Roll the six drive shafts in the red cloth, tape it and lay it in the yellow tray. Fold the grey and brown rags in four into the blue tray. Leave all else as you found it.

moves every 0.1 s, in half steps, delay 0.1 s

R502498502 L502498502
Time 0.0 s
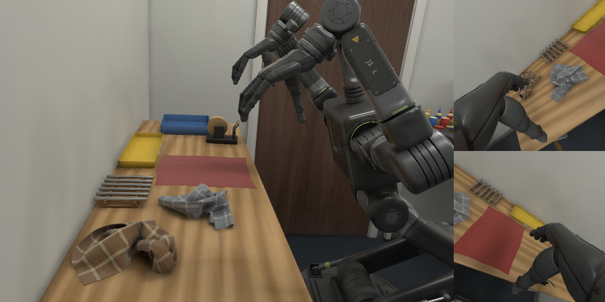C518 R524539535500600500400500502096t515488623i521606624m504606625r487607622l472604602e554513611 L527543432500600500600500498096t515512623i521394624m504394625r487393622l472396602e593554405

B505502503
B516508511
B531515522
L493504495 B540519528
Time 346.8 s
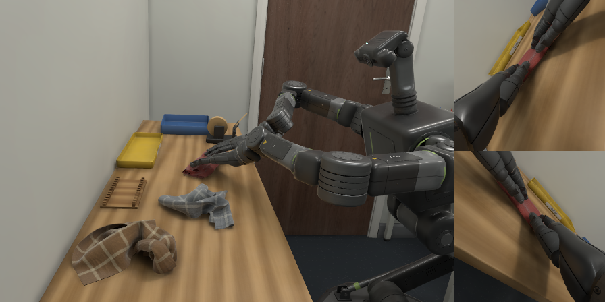C518 R513615547477597508403478490029t555604574i527643596m504653603r482645598l460623585e572560620 L501615507477597506574521437029t556396574i527356597m504346602r483355597l460377585e564569417

L502500500m500500499
Ri499499502m500500501
Li500501501
hold
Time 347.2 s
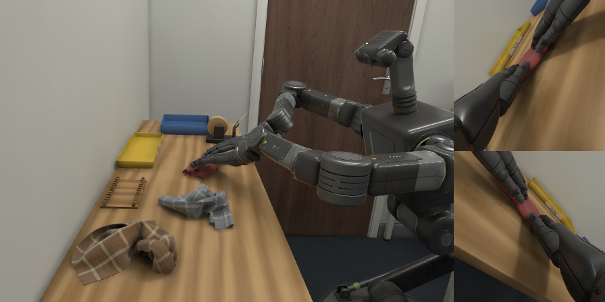C518 R513616547477597508403478490030t555604574i527644596m504653602r482645598l460623585e572561620 L501615508477597506574522437029t556396574i527356597m504347601r483355597l460377585e564569417

Rm501500500
Rm501499501
Ri500498502
Rm501500500
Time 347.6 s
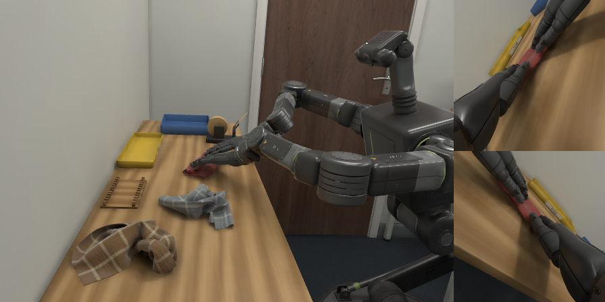C518 R513616547477597508403478490030t555604574i526644596m504654602r482645598l460623585e572561620 L501615508477597506574522437029t556396574i527356596m504347601r483355597l460377585e564569417

hold
Rm500499500
Ri501498502m500499500
Li500502502
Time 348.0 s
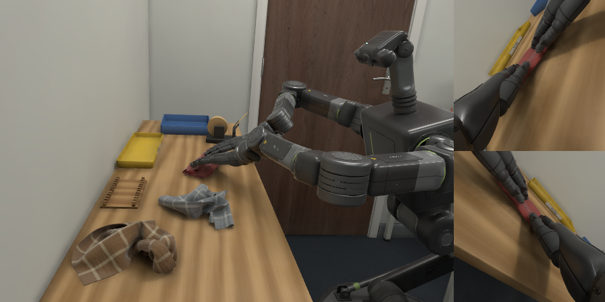C518 R513616547477597508403478490030t555604574i526644596m505654602r482645598l460623585e572561620 L501616508477597506574522437029t556396574i527356596m504347601r483355597l460377585e564569417

hold
Rm500500501
Ri500498503
Rm500500501
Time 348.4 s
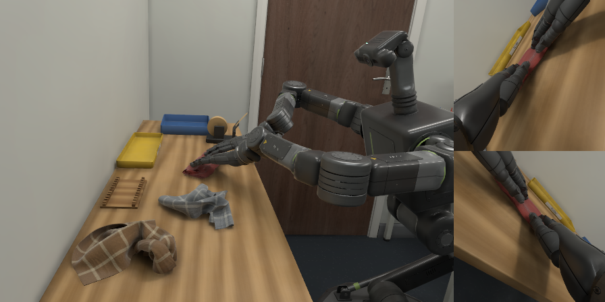C518 R513616547477597508403478490030t555604574i527644596m505654601r482645598l460623585e572561620 L501615508477597506574522437029t556396574i527357597m504347601r483355597l460377585e564569417

R502496500 L500494498
R502490500 L500490498
R500482500 L502482498
R502476498 L504476499i500499499
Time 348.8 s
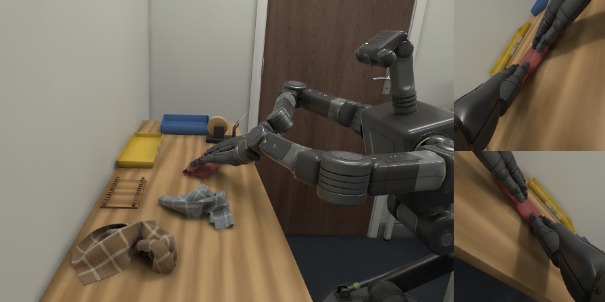C518 R513615547478597508403479490030t555604574i527643598m505654602r482645598l460623585e572560621 L501615508477597506574521437028t556396574i527358598m504347601r483355597l460377585e564568417

R511468498499502496500i500501499 L511468494499498496500
R521464498498504491500i500501498 L518464489496496491500
R529458497497506485500i500502498 L525458486494494487500e504462501
R535456498495508483500 L530458483495492483500e504460503
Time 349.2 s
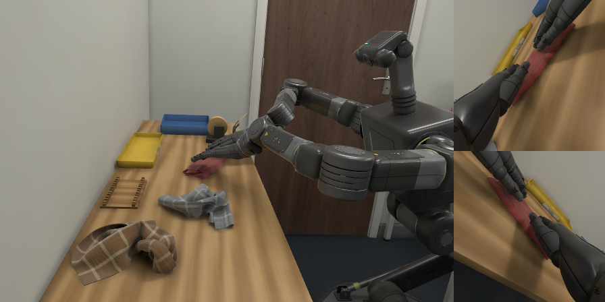C518 R515610547481598508402482491029t555604574i527643598m505654602r482645598l460623585e573558621 L503609506480598504576518438029t556396574i527357597m504347601r483355597l460377585e564565417

R537454499495508481500 L532456481493492480500
R537458499495508481500i500500499 L532456479493492480500
R535456498495508481500i500501498 L530454481493492482500
R537456499495508481500i500500499 L530456481493492482500
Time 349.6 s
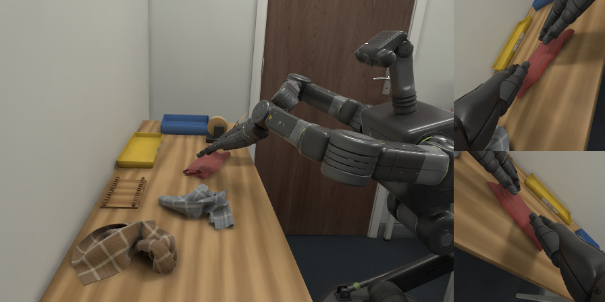C518 R523601547494600505400495497030t555604574i527644597m505654602r482645598l460623585e575553621 L509601503493600499581505441029t556396574i527357597m504347602r483355597l460377585e565557417

R537456499495508481500i500500501 L532456481493492480500
R535456498495508481500 L532456481495492481500
R529462497495508485500 L525464484495492485500
R523472498496506489500i500499500e507480497 L519474487496494489500
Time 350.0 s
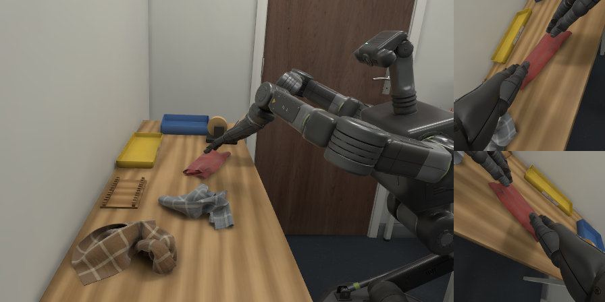C518 R530592547508600501400508503030t555604574i527644596m505654602r482645598l460623585e576548621 L516592499506600495584492446029t556396574i527357597m504347601r483355597l460377585e567551417

R513484498e504490501 L511484494
R506494499500500498500e499496496
hold
hold
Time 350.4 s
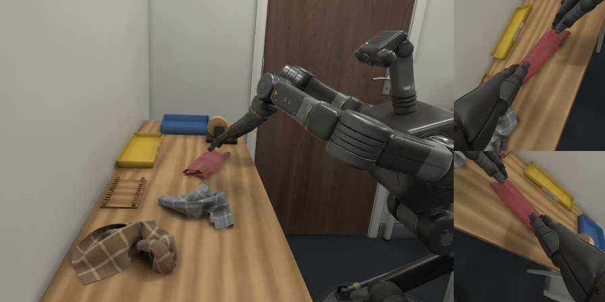C518 R534589547513599499401513505030t555604574i527643597m505654602r482645598l460623585e577546621 L518588498511599494585487449029t556396574i527357597m504347601r483355597l460377585e567548417

hold
L502498498
R500502498500500502500 L502502500
R494510497499498506500 L499510504504502503500
R489522494498496512500 L495522507509504508500
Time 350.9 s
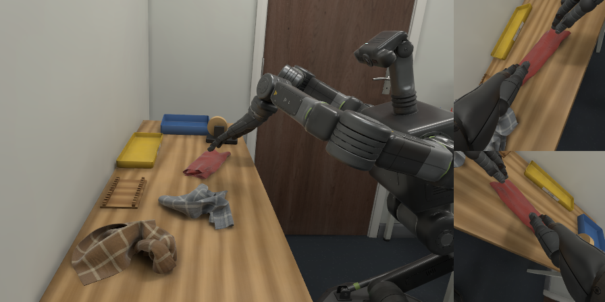C518 R533589547513599499401513505030t555604574i527643596m505654602r482645598l460623585e577546621 L518589498511599494585487449029t556396574i527357597m504347601r483355597l460377585e567549417

R481534490497494518500 L492534511512506512500e501526484
R480542488498492520500 L489542514515508517500e501532482
R478544488498492522500 L491544517515508517500
R478544488496492522500 L491546517516508515500
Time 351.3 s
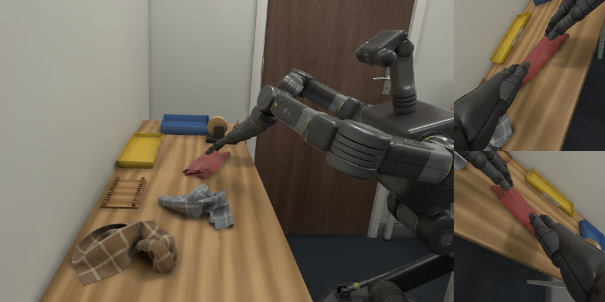C518 R529596545502600498400502501030t555604574i527643596m505654602r482645598l460623585e577550622 L516595501503600501583498445029t556396574i527357597m504347601r483355597l460377585e567553414

R478544488496492522500 L489544516516508515500
R480544488496492522500 L491544517515508517500
R482540489496494522500 L493540515516506515500
R485534491497494516500 L496536511512506512500
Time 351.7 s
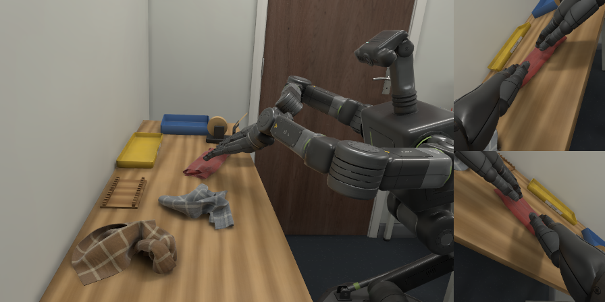C518 R524606543487599495401487495030t555604574i527643596m505654602r482645598l460623585e576556623 L513605505492599512579513440029t556396574i527357597m504347601r483355597l460377585e567563411

R493526493498496510500 L497528506
R498518498 L500518502504502503500
R502514498 L500514500502500500500
R502512498 L502512498
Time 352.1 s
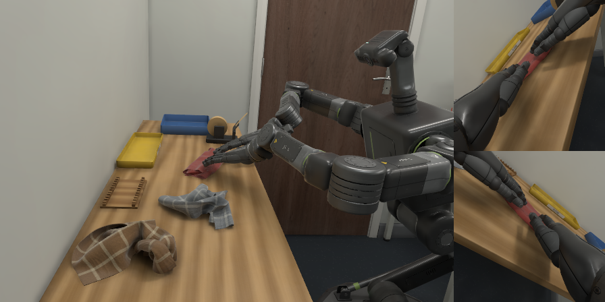C518 R521612541479598493403479493030t555604574i527643596m505654602r482645598l460623585e575561623 L512612507487598518576521439029t556396574i527357597m504347601r483355597l460377585e567569410

R502508498 L502508498e498500502
R500504500 L502504498
R500500500
L502498500
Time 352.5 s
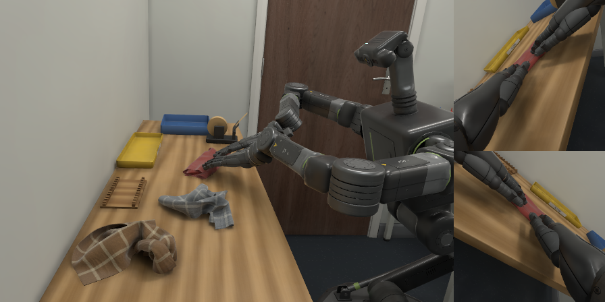C518 R521614541479598493402479493030t555604574i527643596m505654602r482645598l460623585e575563623 L512614507487598518577521439029t556396574i527357597m504347601r483355597l460377585e567570410

hold
hold
R505498497 L505498497
R509498498 L507498497
R511498496 L511498496
